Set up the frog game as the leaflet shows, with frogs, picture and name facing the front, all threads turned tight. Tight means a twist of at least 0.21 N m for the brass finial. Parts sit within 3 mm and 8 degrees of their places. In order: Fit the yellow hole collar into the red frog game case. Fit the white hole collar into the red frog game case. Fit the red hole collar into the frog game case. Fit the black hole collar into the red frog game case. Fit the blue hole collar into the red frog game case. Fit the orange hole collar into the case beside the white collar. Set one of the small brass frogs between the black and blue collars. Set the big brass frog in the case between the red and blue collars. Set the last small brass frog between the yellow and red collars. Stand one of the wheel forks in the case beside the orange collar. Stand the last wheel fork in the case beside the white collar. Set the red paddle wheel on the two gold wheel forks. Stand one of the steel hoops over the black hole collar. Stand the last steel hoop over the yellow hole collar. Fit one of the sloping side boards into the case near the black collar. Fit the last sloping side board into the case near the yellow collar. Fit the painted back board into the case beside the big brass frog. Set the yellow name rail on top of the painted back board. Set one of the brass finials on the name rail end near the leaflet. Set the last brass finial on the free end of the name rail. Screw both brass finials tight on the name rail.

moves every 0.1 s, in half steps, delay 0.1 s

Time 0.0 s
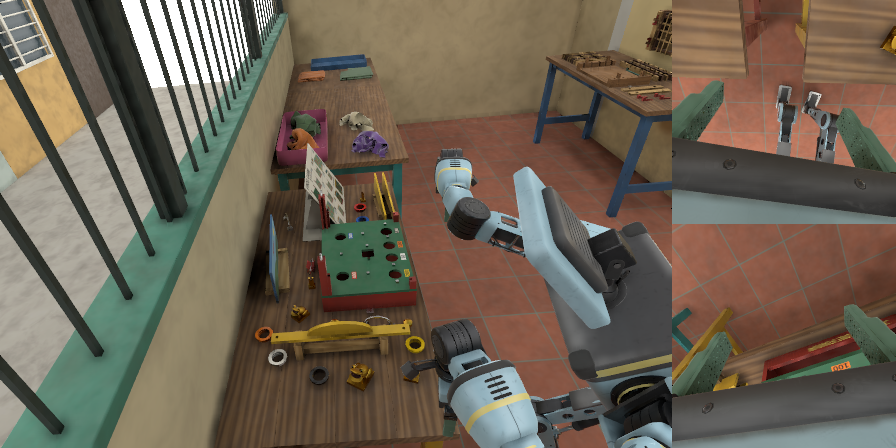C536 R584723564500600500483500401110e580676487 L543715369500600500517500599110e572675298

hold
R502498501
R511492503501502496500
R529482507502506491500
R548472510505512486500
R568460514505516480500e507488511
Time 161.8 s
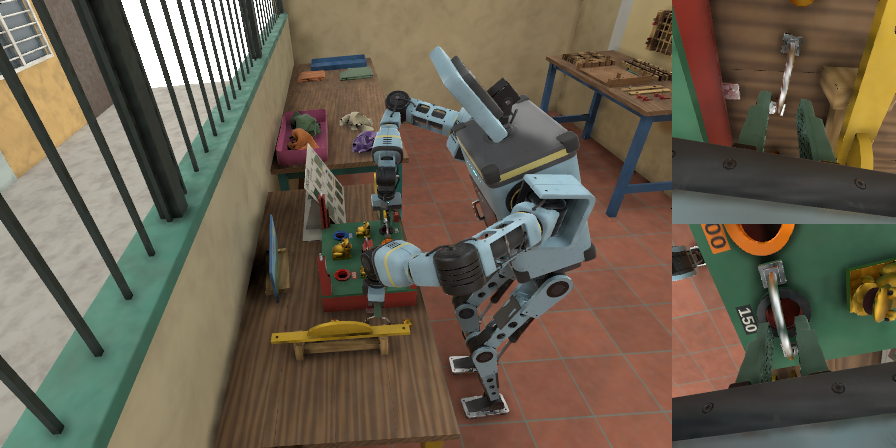C536 R528739573499600500400499495022e547644638 L513752470500600500485500401026e555662417

R500466500 L500536500
R500482500 L500530500
L500524500
R500500500
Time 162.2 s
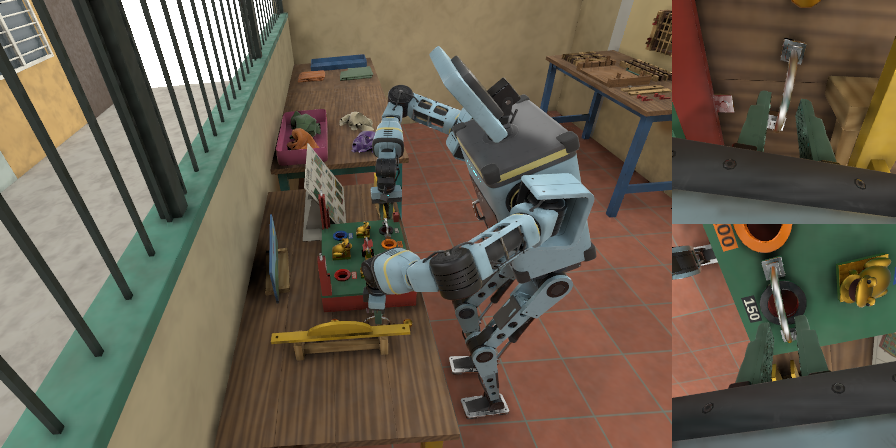C536 R529733573499600500400499495022e548641638 L513760470500600500485500401026e554666419

L500504500
hold
L500500500502500500474
hold
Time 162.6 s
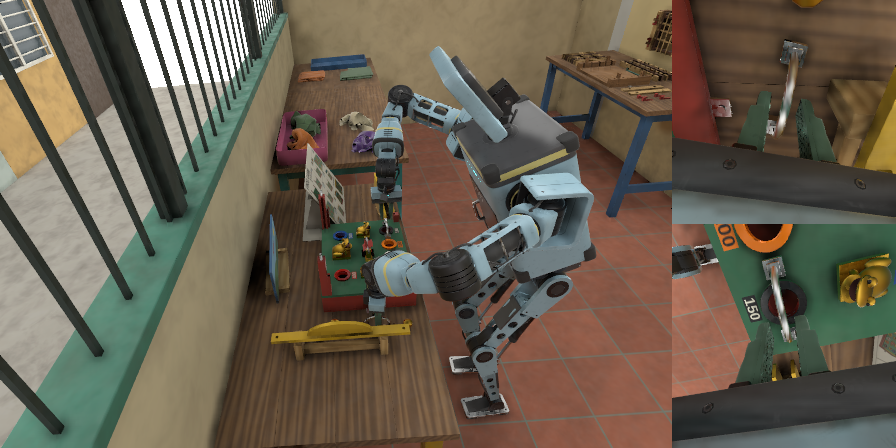C536 R528733573499600500400499495022e548641638 L513761470500600500485500401026e554666418

hold
hold
L500496500
L500480500
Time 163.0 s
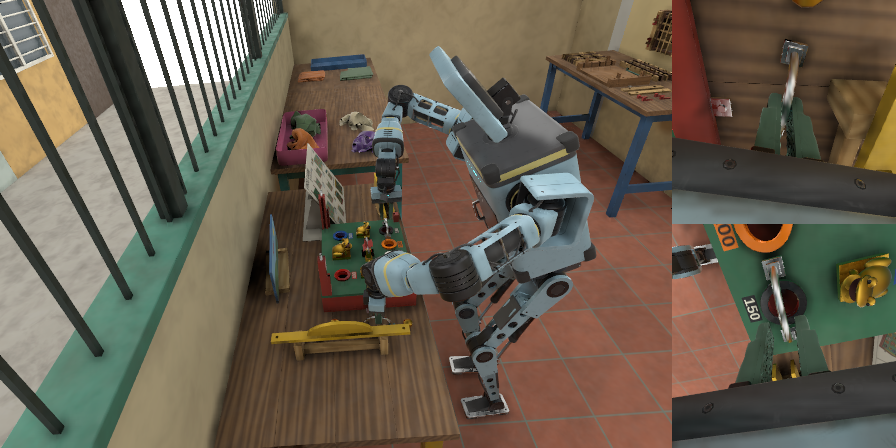C536 R528733573499600500400499495022e548641638 L513761470500600501485501401007e554666418

L500458500
L500444500
L500442500e506464494
L500452500
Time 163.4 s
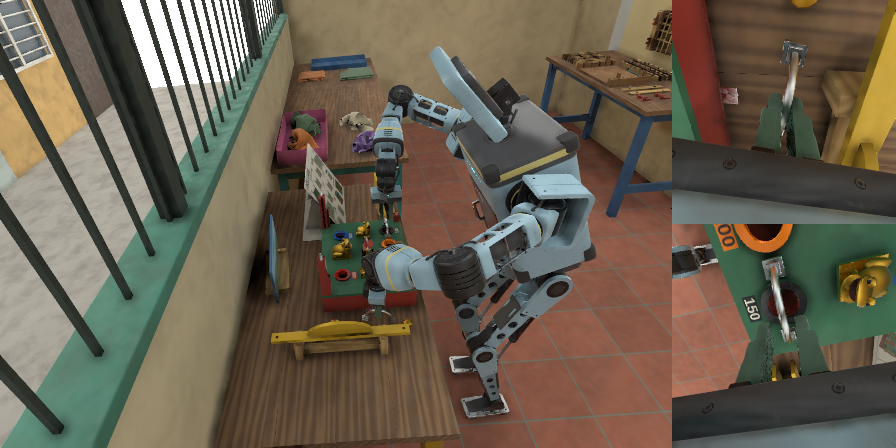C536 R528733573499600500400499495022e548641638 L513750470500600501485501401007e556660416

L500464500
L500482500
hold
hold
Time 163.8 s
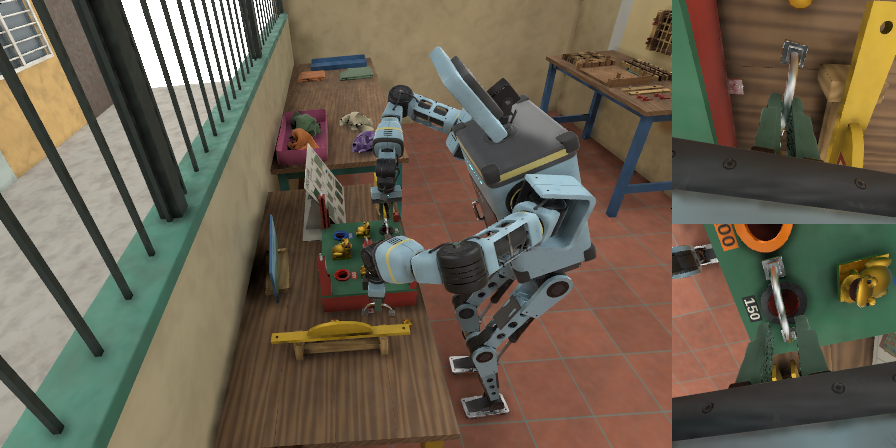C536 R528733573499600500400499495022e548641638 L513745470500600501485501401007e557657415

R499482518 L500470500
R500462536e530492541 L500440500
R500446552 L500418502
R501440562 L500414502
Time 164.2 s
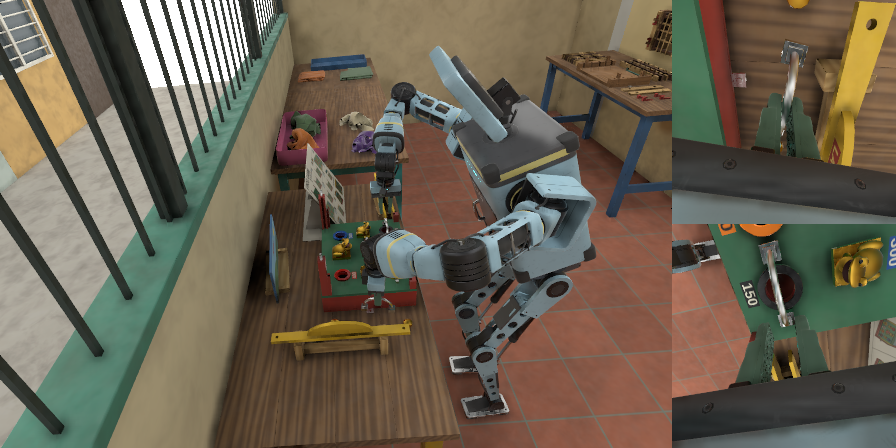C536 R528726580499600500400499495022e554639646 L513734470500600501485501401007e559652414

R499434568500500498500 L500430500
R497432568 L500450500
R497432566 L500476500
R499432566500500500500e562506547
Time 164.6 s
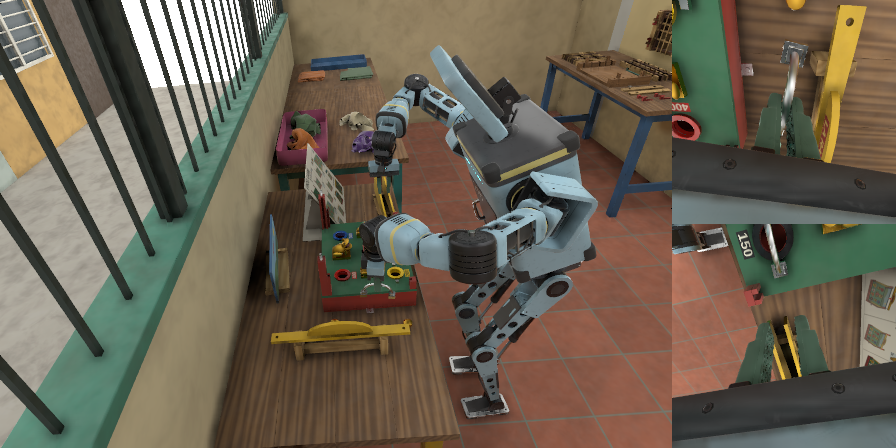C536 R528713593500600500400500495022e565637655 L513723470500600500485500401007e561648413

R499436562
R498444556
R498456544
R499472530 L500500498
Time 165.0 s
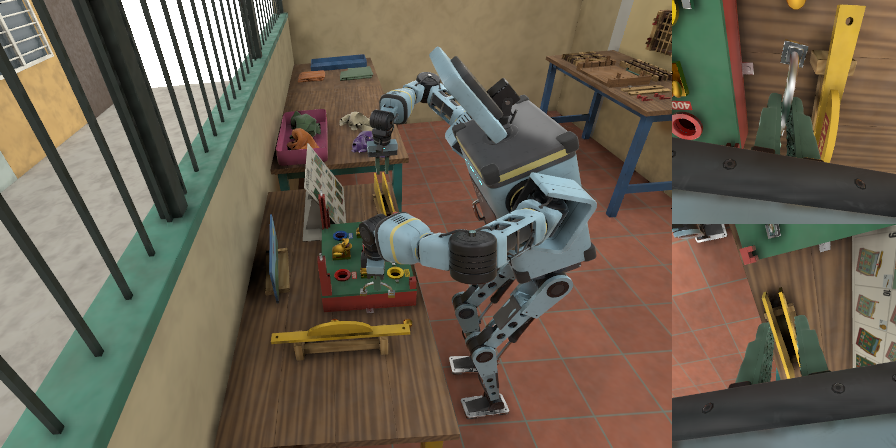C536 R527700606499600499400499495022e577638664 L513723470500600500485500401007e561648413

R499486514
R498496504500500500500
hold
R500500500
R500502500 L500502500
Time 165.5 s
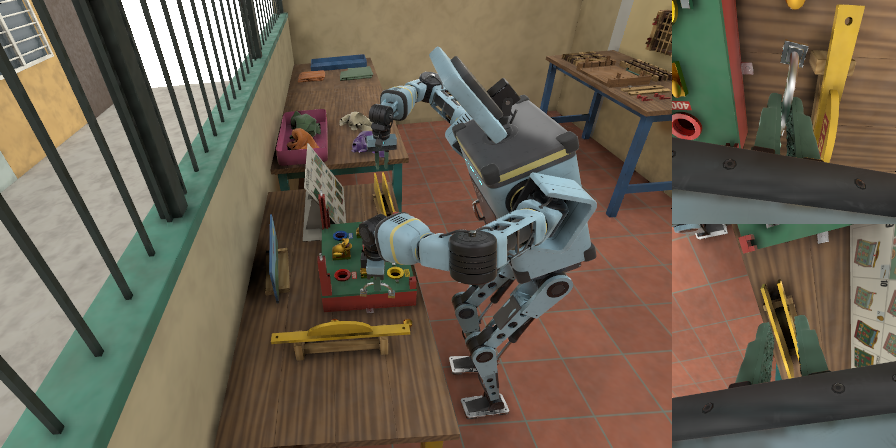C536 R527697609500600500400500495022e580638666 L513723470500600500485500401007e561648413

R500514500500500498500e500492494 L502514502e498532494
R500534500e500492490 L502534502500500498500e493580484
R500546498500500498500e500504490 L502550500e493610480
R500548498e500512490 L500550498e495612484
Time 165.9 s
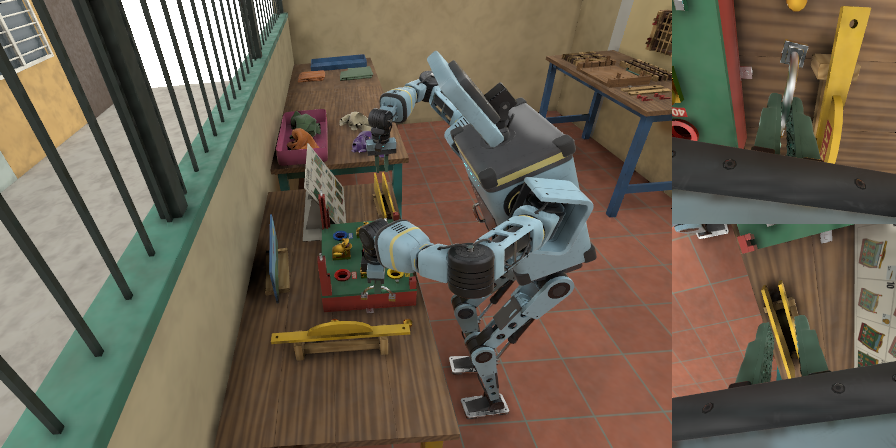C536 R527704609501600500400501495022e580638664 L513730470501600500485501401007e560662410

R500544500e502516492 L500544500e497600488
R500538500e502518494 L500538500e498592492
R500534500500500502500e504516494 L500532500e498588496
R500522500e508512492 L498520500500500502500e498580498
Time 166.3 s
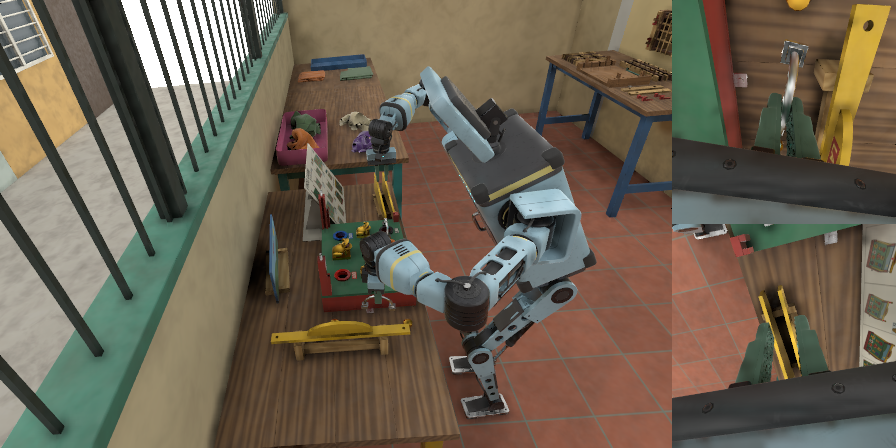C536 R527713609500600499400500495022e580642663 L513739470501600501485501401007e560684408

Re510504494 Le498560500
L500498500
hold
hold
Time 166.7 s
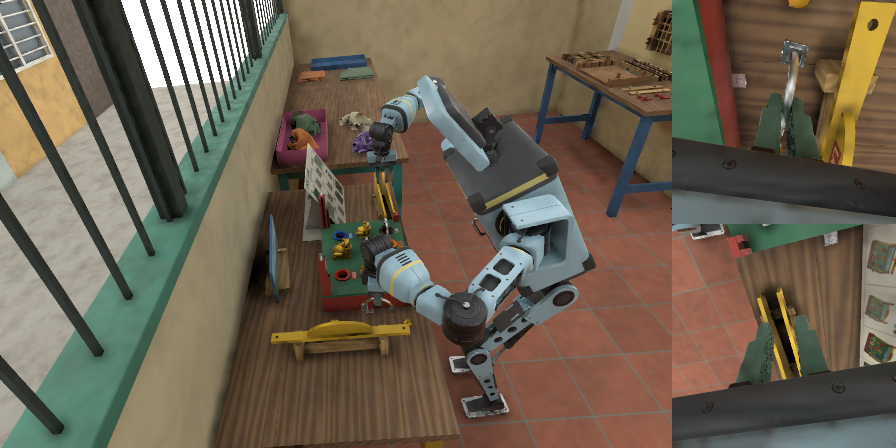C536 R527714609500600500400500495022e582642662 L513739470500600501485501401007e559691408

R500502500
R502504504 L500494500
R505516522500498500500 L500468502
R510530546 L502442506500504500500
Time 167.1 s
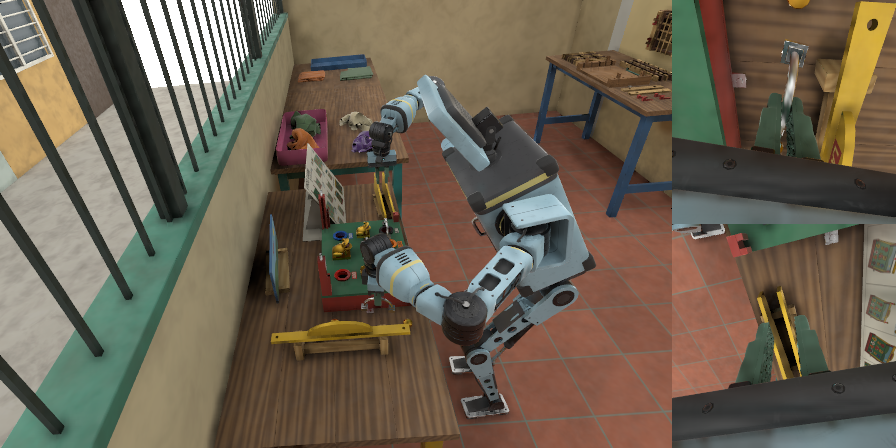C536 R528715611500600500400500494022e583644663 L513737470500600501485501401007e559690408

R515542565500498500500 L507432518498516500500
R519550577500498502500 L513440529498528500500
R520554581500496502500 L516466535500534500500
R517554579 L516488537500534500500
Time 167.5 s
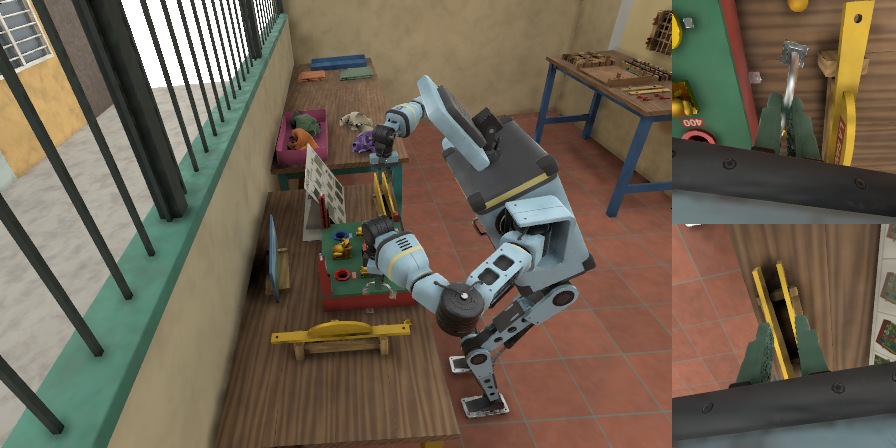C536 R531724624499600499400499493022e590655670 L515725475499600500471500404007e557686410

R515548571502498500500 L513500533500532498500
R515544561502496500500e541654514 L511500532500530498500
R515544559 L513500531500530500500
R517546567502498498500 L516500535502532500500
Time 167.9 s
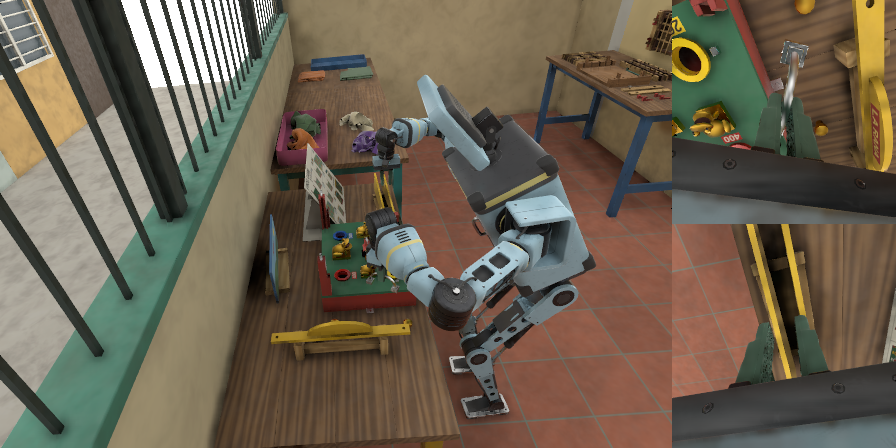C536 R534735641499600499401499490022e603693676 L518725483500600500446500416007e552685415

R517540563e538568490 L516502537502536500500
R514530549e532528495 L516500539500538500500
R507518532 L516500537500536500500
R503508514 L516500537500536500500
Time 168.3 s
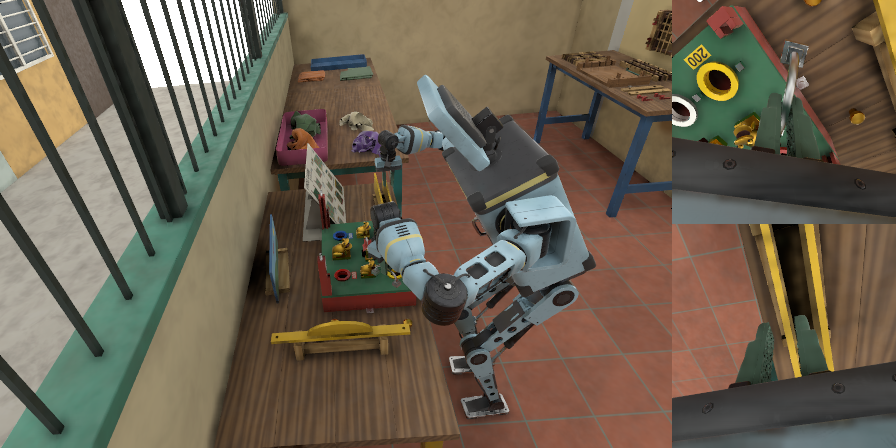C536 R537742651499600499401499489022e609703674 L522725491500600500425500434007e549685420

L518502539500538500500
L518498539500538500500
L516498539500536500500e483476525
L516500539500536500500e483470527
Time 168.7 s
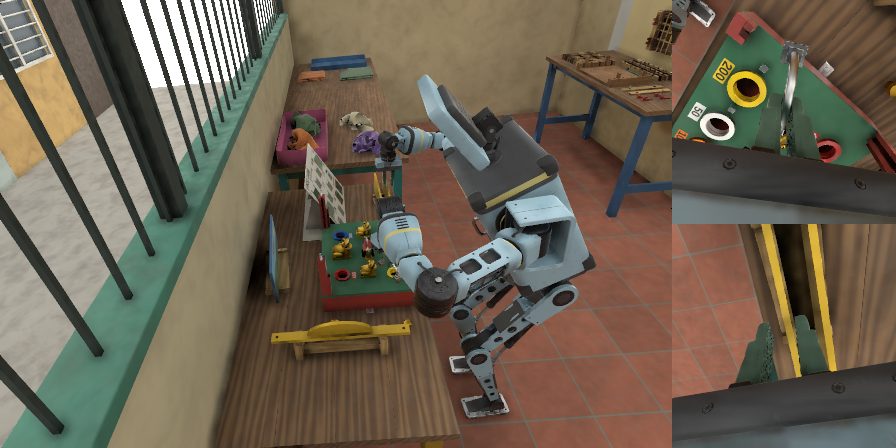C536 R537742651500600500401500489022e609704674 L525725499500600500411500454007e545686425

L516498537500536500500e485486525
L518500537502536500500e485498529
L516510537502536500500
L515528533500534500500
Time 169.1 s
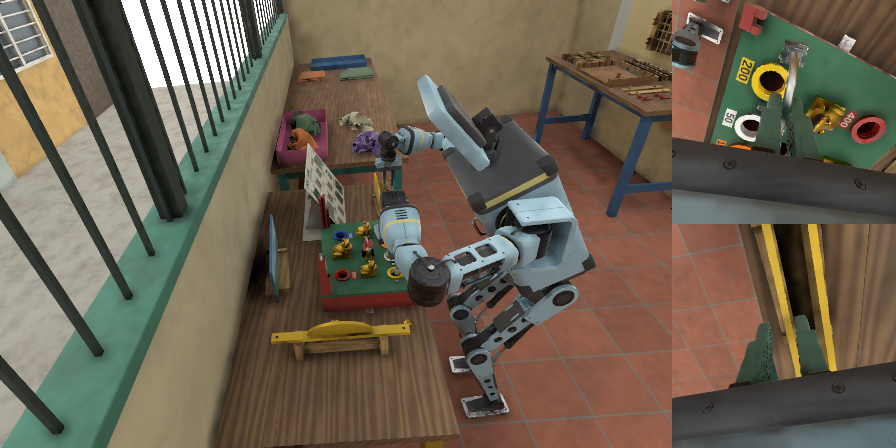C536 R537742651500600500401500489022e609704674 L529725507500600500402500480007e542682430

L511540526500526500500
L507544514
L502536504500504500500
hold
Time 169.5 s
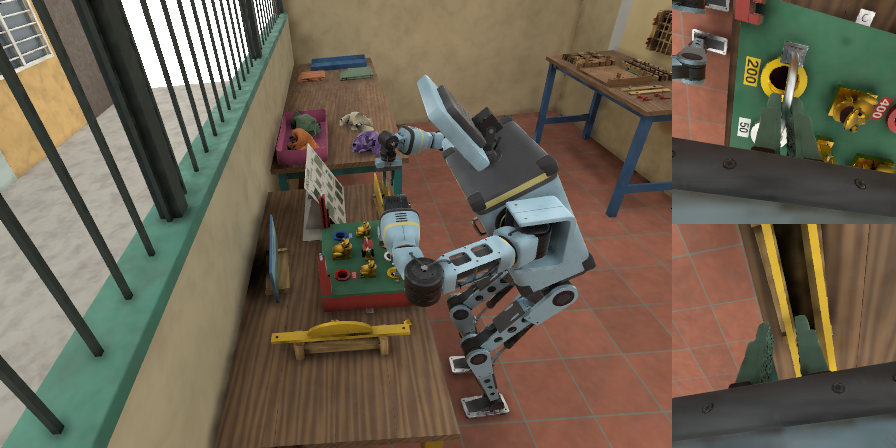C536 R537742652499600500401499489022e609704674 L531734511500600500400500496007e540686435

L500502500
hold
L500500500
L500504500
L500514498
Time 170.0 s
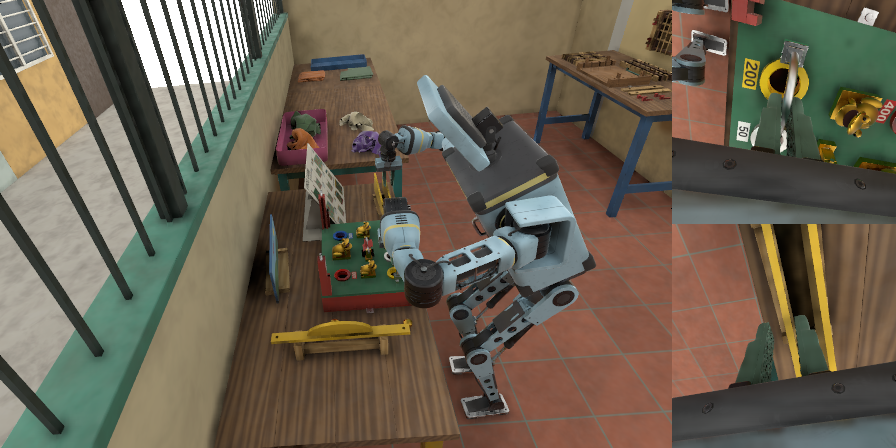C536 R537742651499600500401499489022e609704674 L531735511500600500400500496007e540688435

L500522496
L500522498
L500518500
L500518500
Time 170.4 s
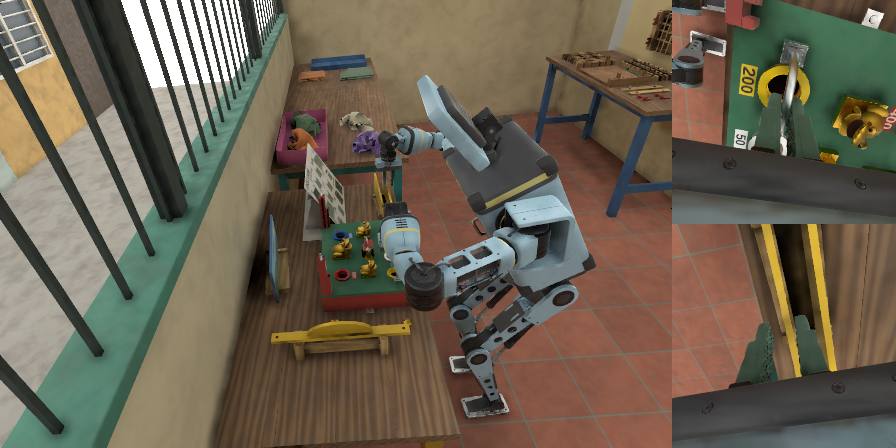C536 R537742651499600500401499489022e609704674 L531740511500600500400500496007e541690434

L500514500
hold
L500508500
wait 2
L500506500
L500504500502500500515
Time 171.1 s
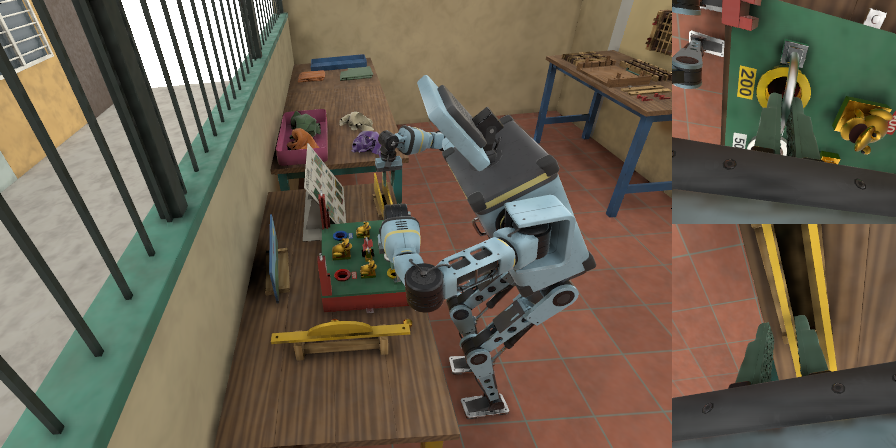C536 R537742651499600500401499489022e609704674 L531741511500600500400500496007e541691434

hold
hold
hold
R500504500 L500496500
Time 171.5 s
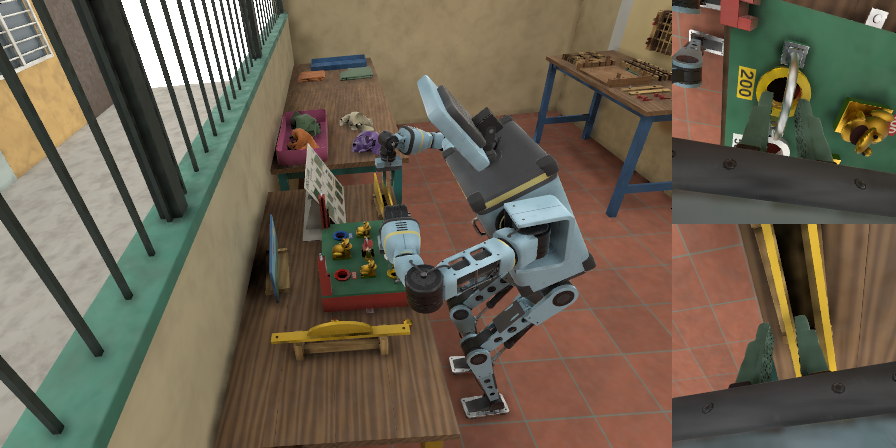C536 R537742651500600500401499489022e609704674 L531741511500600501400500496022e541691434

R496524500 L500478500
R494544498 L498462500
R496550500 L500460502
R498548500 L500468500
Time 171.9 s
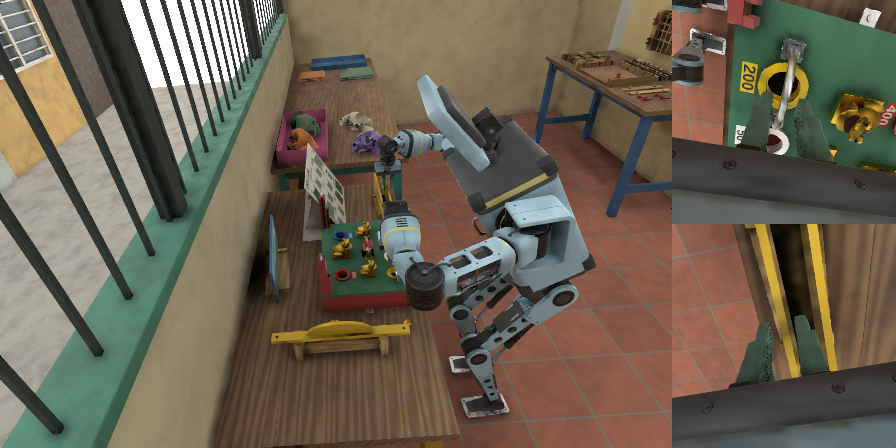C536 R536750651500600500401500489022e610705674 L530735511500600501400500496022e540688434

R500540500 L500480500
R500530500
R500516500 L500500500
hold
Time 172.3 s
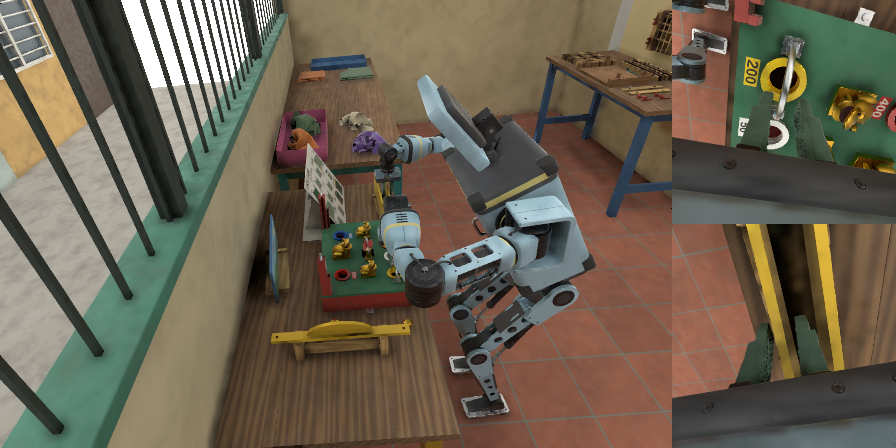C536 R536756651500600500401500489022e610706674 L530733511500600501400500496022e540687434

hold
R500500500500500500478
hold
hold
hold
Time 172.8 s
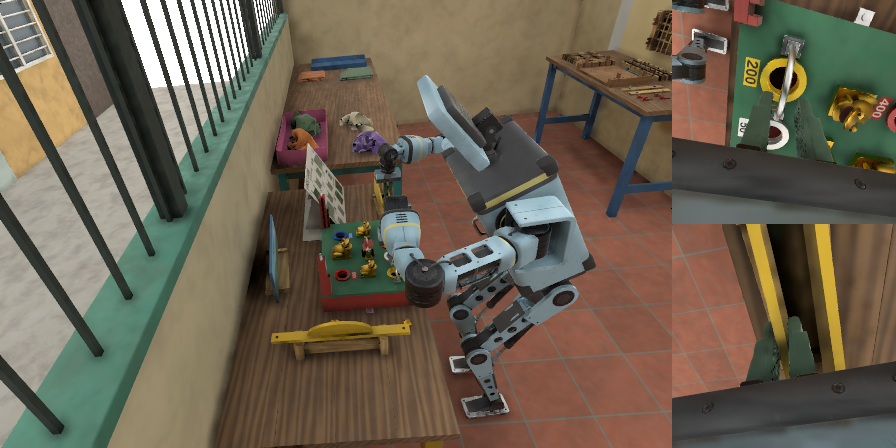C536 R536756651500600500401500489008e610706674 L530733511500600501400500496022e540687434

R500496500
R500478500
R500458498
R500446500
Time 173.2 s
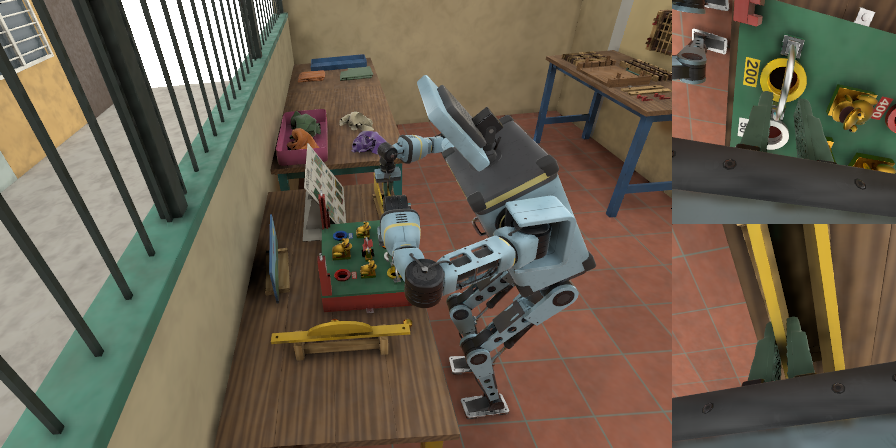C536 R536753651500600500401499489007e610705674 L530733511500600501400500496022e540687434

R500442500
R500450500
R500464500
R500482500
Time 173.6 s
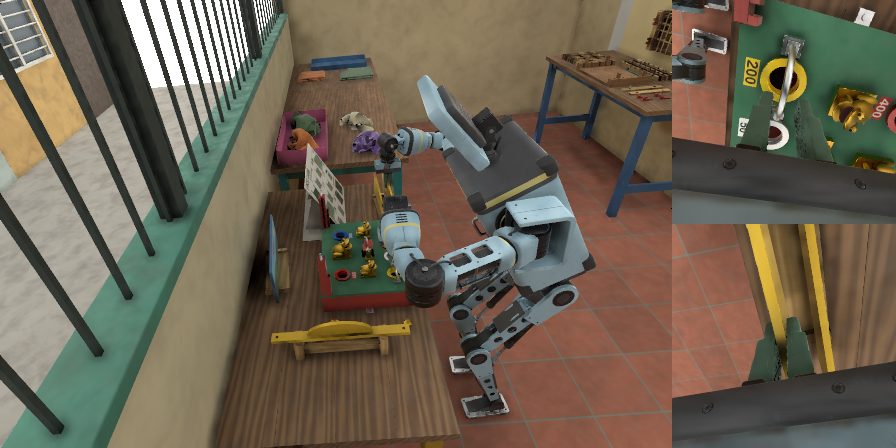C536 R536743651499600500401499489007e609703675 L530733511500600501400500496022e540687434

hold
hold
R500472500500492500500 L501488478
R500442500500480500500 L504474452
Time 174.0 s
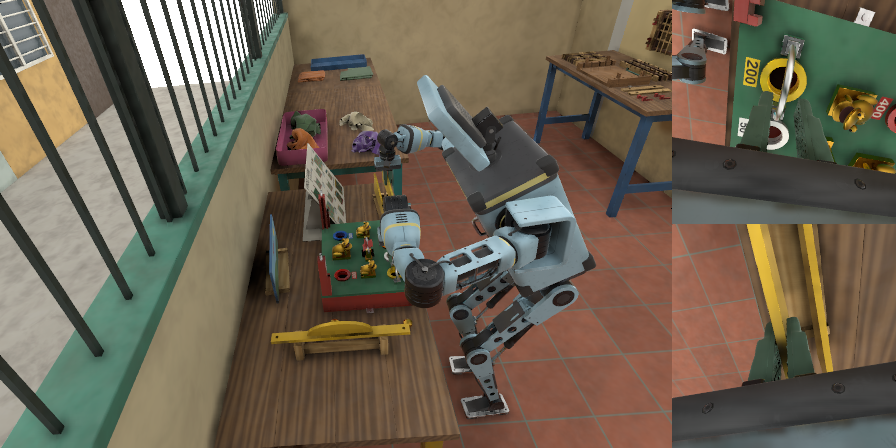C536 R536740651500600500401500489007e608701675 L531732511500600501400500496022e541686433

R500418496500470500500 L505460430
R498408494500466500500 L506456418
R493418486502464500500 L506452414e549470428
R487438473502464500500 L506452412498500498500
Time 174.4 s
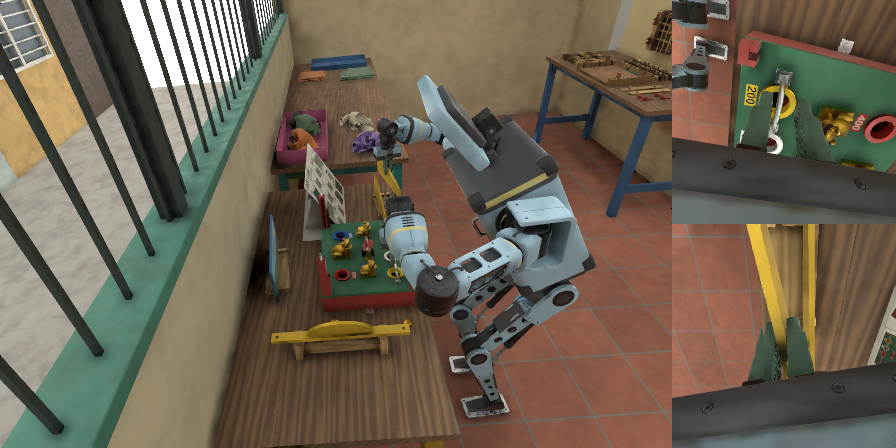C536 R536725651499600500405499470007e605695676 L531725497499600501400499496022e547683422

R478462457500464500500 L504452412
R472480447500464500500 L504452412
R467492439500464500500 L506452412
R467498435498464500500 L506452412e566480445
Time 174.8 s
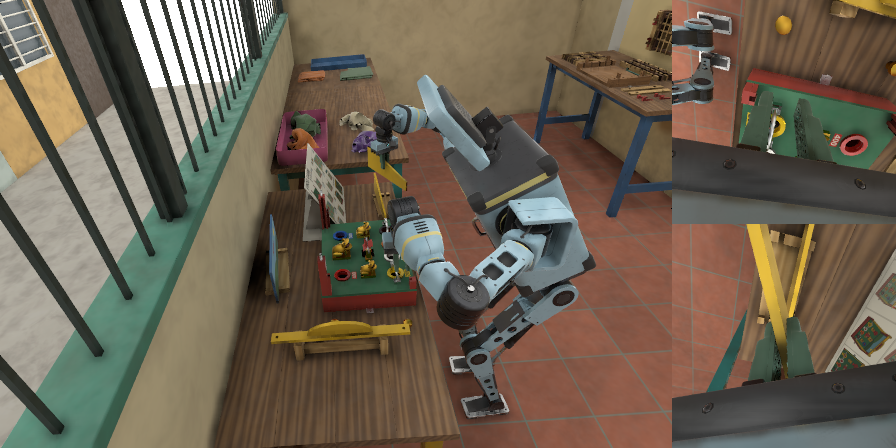C536 R532715642500600501417500445007e599677677 L532714478500600500400500496022e559678407

R467500435498464500500 L506452412e570470449
R465500435500464502500 L506452414e568472457
R465500433500464502500 L504454418
R465500433498464500500 L505460426
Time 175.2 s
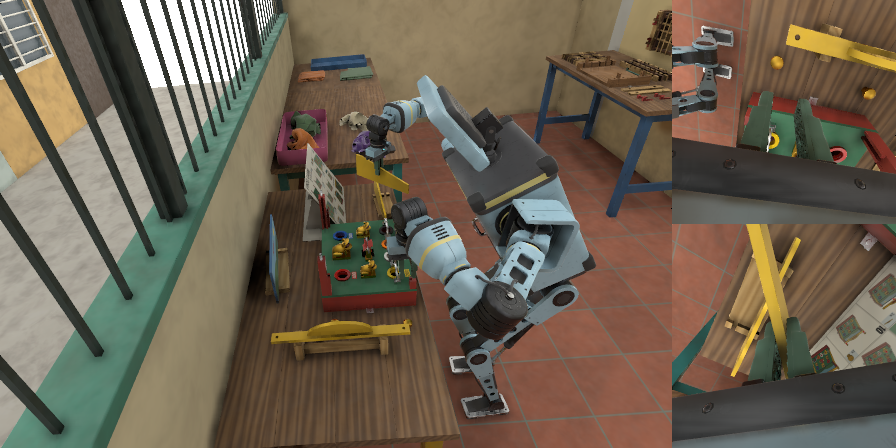C536 R524715626500600501438501422007e586654669 L534702456500600500400500496022e577672395

R465500433498464500500 L503470442
R463500434498464502500e442472460 L502478462
R463500436500464502500 L501488480
R465500435500464500500
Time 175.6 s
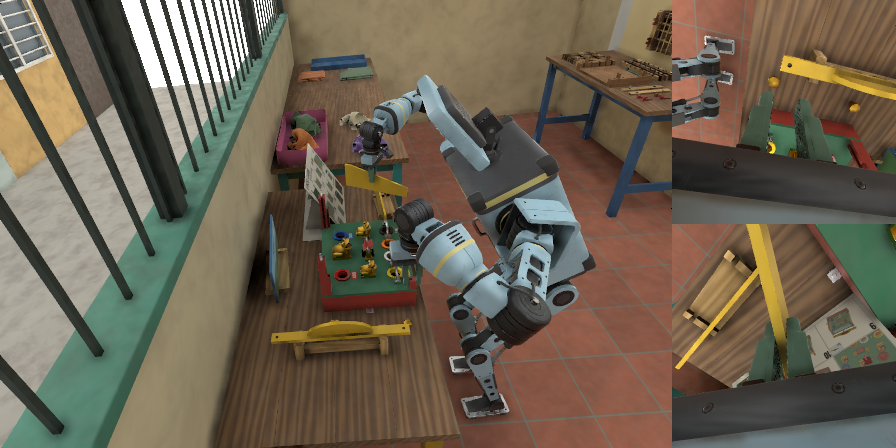C536 R516715612500600500461500408007e573646659 L535696445500600500400500496022e582672392

R467498435500464500500
R467500435500464500500
R467500439500466502500
R470498443498468502500
